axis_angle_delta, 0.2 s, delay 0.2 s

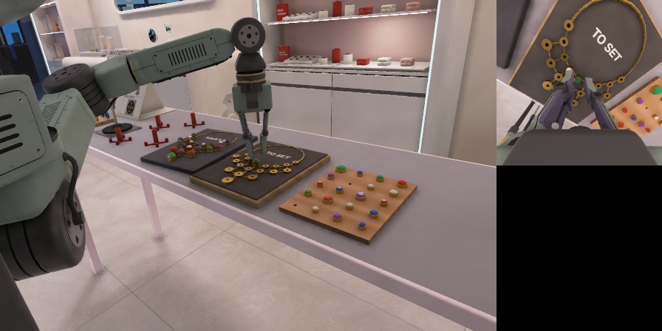R 706 -116 70, 0 0 -100, 33 -94 0, 17. Base. Camera 23 -373 346, 85 35 -40, 35 -93 -9

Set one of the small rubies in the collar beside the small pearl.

position: -3.5 -9.2 0.4; rotation: 0.08 -0.04 -1.00 1.8; gripper: 2.2
base: 0.0 0.0 0.0
